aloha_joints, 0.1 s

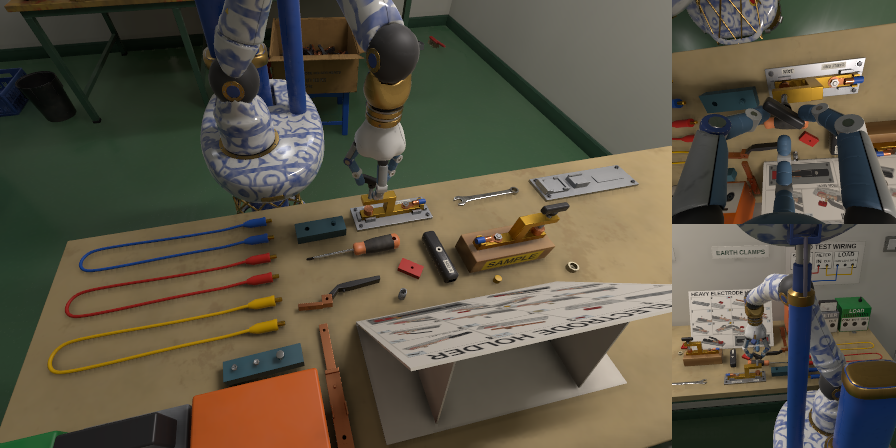R joints -85 20 -55 111 19 58 -32, 373 248 127, 0 -1 -100, 59 81 0, 38, tips 0 -27 147, 24 13 147, -23 14 146. Torso joints 450. Base. Camera 812 68 583, -61 14 -78, 22 98 1
[-1.483, 0.354, -0.964, 1.940, 0.333, 1.018, -0.567, 0.27, 0.000, -0.027, 0.147, 0.024, 0.013, 0.147, -0.023, 0.014, 0.146, 0.450, 0.000, 0.000, 0.000]

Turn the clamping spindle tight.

[-1.574, 0.391, -1.094, 1.958, 0.397, 1.036, -0.094, 0.27, 0.000, -0.026, 0.147, 0.022, 0.013, 0.147, -0.024, 0.014, 0.146, 0.450, 0.000, 0.000, 0.000]
